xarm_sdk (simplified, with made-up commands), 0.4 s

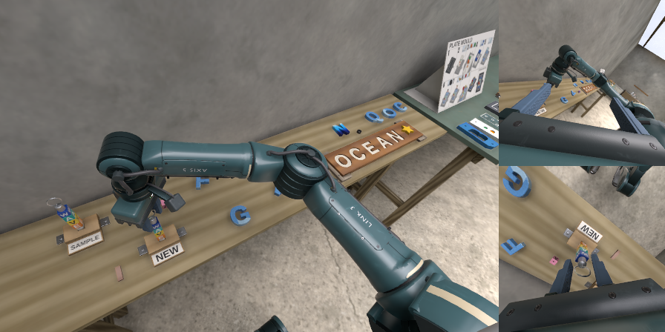R 520 14 131, 1 1 -100, -66 76 0, 35. L 352 203 339, 37 -93 -7, -85 -37 38, 110. Base. Camera 218 28 632, 46 -44 -77, -61 -79 9
right.set_servo_cartesian([520.0, 13.9, 131.4, -179.9, 0.6, -139.1])
right.set_gripper_position(272)
left.set_servo_cartesian([352.1, 203.0, 338.6, 100.1, -67.3, 12.5])
left.set_gripper_position(850)
base.move(0.0, 0.0, 0.0)

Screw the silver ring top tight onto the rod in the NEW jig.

right.set_servo_cartesian([520.1, 14.1, 131.4, -179.9, 0.4, -132.0])
right.set_gripper_position(71)
